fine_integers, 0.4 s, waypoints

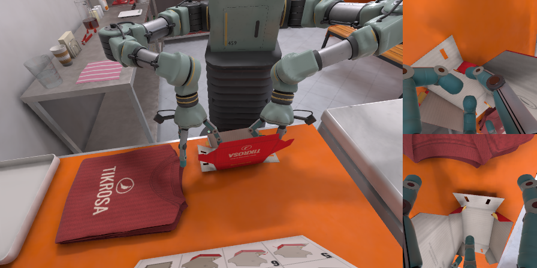R 566 -149 90, 23 6 -97, -94 26 -21, 142, tips 0 -82 146, 71 40 147, -69 40 147. L 541 84 64, 44 -12 -89, 87 30 39, 10, tips 0 1 147, 17 -9 108, -17 -10 108. Base. Camera 943 -43 571, -66 -14 -74, -12 99 -8
56619,-14855,9002,-17804,23077,-1411,14210,0,-8182,14630,7071,4033,14723,-6917,3989,14710,54101,8409,6417,16162,21485,2396,1006,0,76,14696,1662,-935,10793,-1667,-963,10839,0,0,0

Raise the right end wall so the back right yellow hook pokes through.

56699,-14905,8956,-17688,22989,-1506,9805,0,-4921,15387,4950,2844,15262,-4799,2781,15183,54066,8344,6032,16219,21436,2441,1047,0,87,14769,1675,-936,10785,-1612,-946,10871,-7,4,4
